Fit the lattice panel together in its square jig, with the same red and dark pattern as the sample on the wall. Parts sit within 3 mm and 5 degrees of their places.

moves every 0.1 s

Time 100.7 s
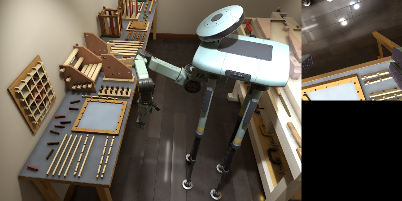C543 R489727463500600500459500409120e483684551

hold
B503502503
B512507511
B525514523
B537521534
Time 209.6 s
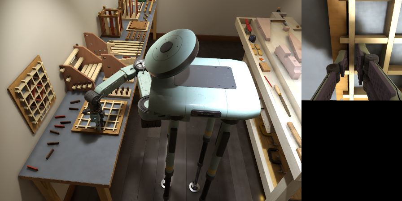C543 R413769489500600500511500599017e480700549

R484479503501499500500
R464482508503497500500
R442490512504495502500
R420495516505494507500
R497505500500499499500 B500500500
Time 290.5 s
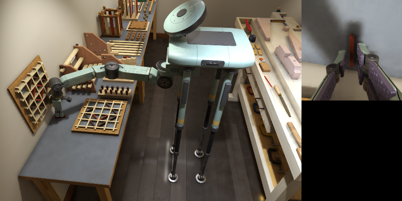C543 R341770518485599498512500401017e431712562

R500515499
R499508500500500499500
hold
hold
hold
R500499501500500500483
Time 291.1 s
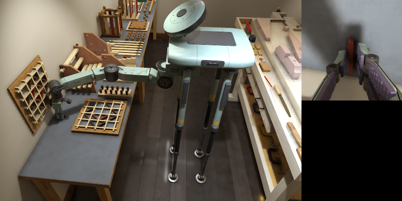C543 R341773518486599498512500401017e430715558

hold
hold
hold
hold
hold
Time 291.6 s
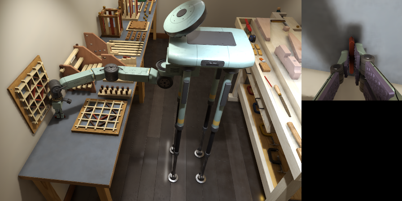C543 R341773518486599498513500401007e430714559

R501498500
R503485500
R508471501500502500500
R524469502500508500500
R541477504500515499500
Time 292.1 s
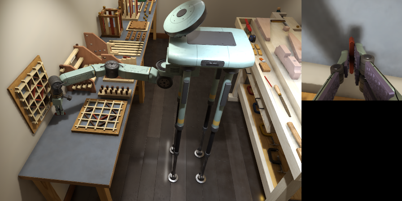C543 R345764518486599499508500400007e431709564

R555488506499520498500
R562495506499523498500
R564500505500524498500
R566501505500525498500
R564501505500524498500
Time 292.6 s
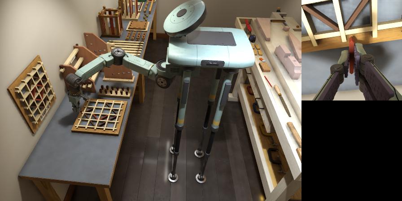C543 R375761521486599504469499405007e440701589

R563501506500524498500
R565501505500525498500
R564500505500525499500
R560501505500523500500
R553502505500521500500
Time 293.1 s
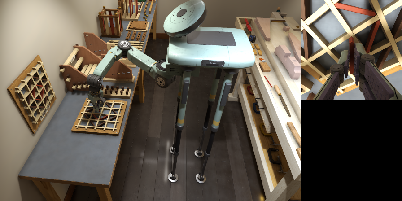C543 R407761523489599509433499426007e449693601

R539505504500516499500
R523508503500510499500
R510507501
hold
hold
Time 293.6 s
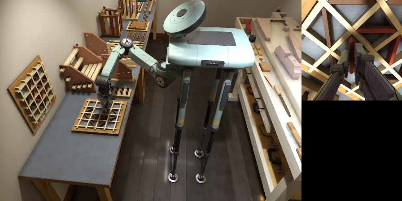C543 R419763525491599510422499437007e452691604

hold
R500501500
R501503500499501501500
R501505500498501502500
R501506500498500503500
R500505500
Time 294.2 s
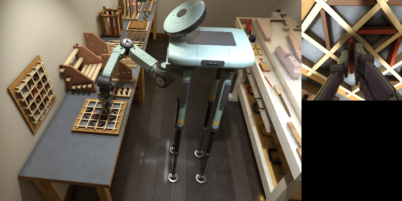C543 R419765525489599509422496438007e453692605

R500505500
R500505500
R500504499
R500502499
hold
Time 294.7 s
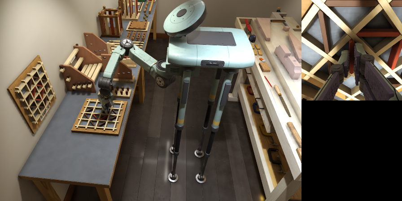C543 R419767524488599508422496438007e452693605

hold
R500500500500500500510
hold
hold
hold
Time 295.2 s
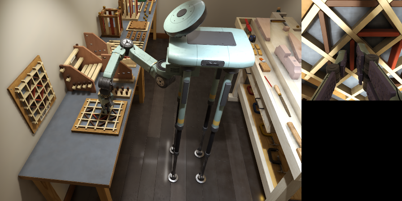C543 R419767524488599508422496438017e452693605

R499500501
R500490506500503500500
R501477513499508500500e511497512
R502467527498516501500e520503525
R502464542496524501500e532501534
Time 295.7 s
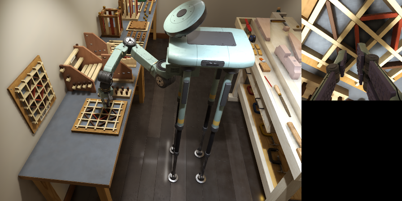C543 R419759530488599508416494446017e457693610

R502464552496529500500e542493537
R503464554496530500500e545488532
R503464553497530500500e545488528
R503465553497531500500
R503464554497531500500
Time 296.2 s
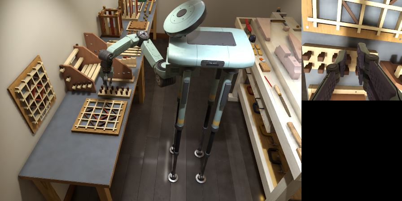C543 R421739559491599506400491502017e479688626

R503464554497531500500
R502465553497530500500
R502467553497530500500
R502469555497531500500
R503471556498531499500
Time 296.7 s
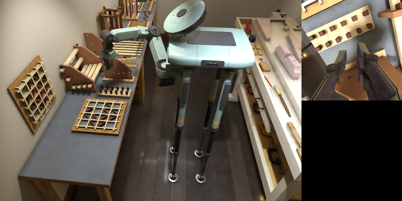C543 R422721587494600503416493554017e499683631

R502474558498532499500e520501505
R502477559498532499500e515505506
R502482561498532499500
R502486562499532499500e512499502
R502492562499532499500e508503502
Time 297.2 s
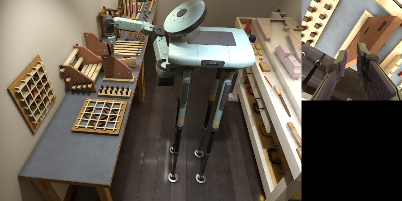C543 R424711618497600502459497591017e508683633

R501498563499532499500
R501507562499530499500
R501515561500529499500
R501529555500526499500
R500542545500522499500
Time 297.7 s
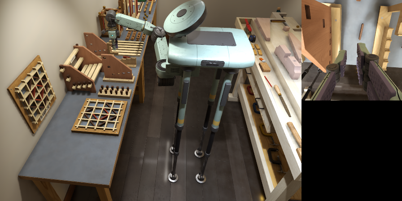C543 R425719648500600500509500600017e510686635

R500554532500515500500
R499561521501509500500
R499564510501504500500
R499563503
R500560500
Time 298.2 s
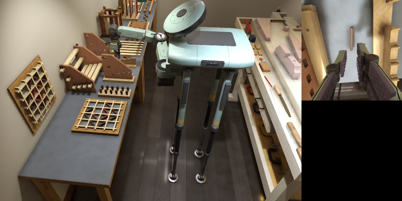C543 R425750656500600500521500598017e513700640

R500554499
R500541499
R500528499
R500514500
hold
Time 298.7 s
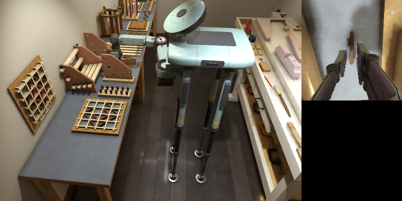C543 R425766656500600500521500598017e515709642

hold
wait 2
R500508500
R500517500
R500519500
R500514500
